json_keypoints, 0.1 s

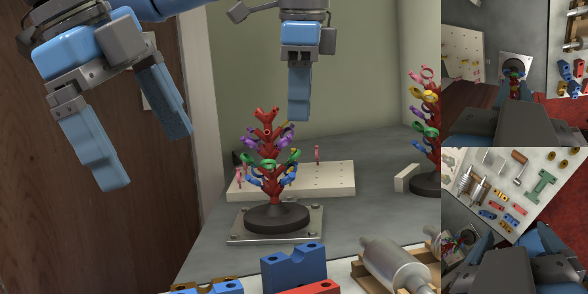R 433 -205 213, 34 1 -94, -46 -87 -18, 94. L 589 116 172, -12 1 -99, -12 -99 0, 22. Base. Camera 548 -781 350, -8 97 -24, 99 5 -11
{"right": {"points": [391.8, -206.7, 325.5, 459.3, -155.7, 223.2, 406.4, -254.5, 202.4]}, "left": {"points": [602.8, 114.5, 290.8, 586.2, 95.3, 171.7, 591.3, 136.6, 171.6]}, "base": [0.0, 0.0, 0.000]}

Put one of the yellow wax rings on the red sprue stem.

{"left": {"points": [598.2, 114.8, 285.4, 581.7, 96.1, 166.3, 586.6, 136.5, 166.2]}, "base": [0.0, -0.1, 0.000]}
